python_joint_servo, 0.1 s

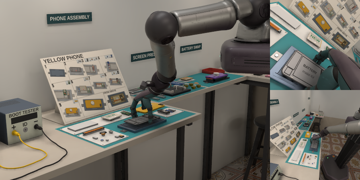R joints -41 97 -49 112 163 42 -87, 478 -101 27, 1 -1 -100, 89 -46 2, 71, tips 15 2 124, 24 87 126, 6 88 126, -10 43 56, -22 42 51. Torso joints 901. Camera 58 1382 525, 28 -93 -24, -96 -29 0
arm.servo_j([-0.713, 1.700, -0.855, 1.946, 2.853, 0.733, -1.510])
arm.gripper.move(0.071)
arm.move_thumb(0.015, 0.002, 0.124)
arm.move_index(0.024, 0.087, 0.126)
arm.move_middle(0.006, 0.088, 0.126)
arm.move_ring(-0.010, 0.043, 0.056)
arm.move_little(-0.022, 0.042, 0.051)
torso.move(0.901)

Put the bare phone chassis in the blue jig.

arm.servo_j([-0.741, 1.743, -0.867, 1.933, 2.856, 0.730, -1.450])
arm.gripper.move(0.056)
arm.move_thumb(0.016, 0.011, 0.126)
arm.move_index(0.023, 0.081, 0.126)
arm.move_middle(0.006, 0.086, 0.125)
arm.move_ring(-0.011, 0.043, 0.056)
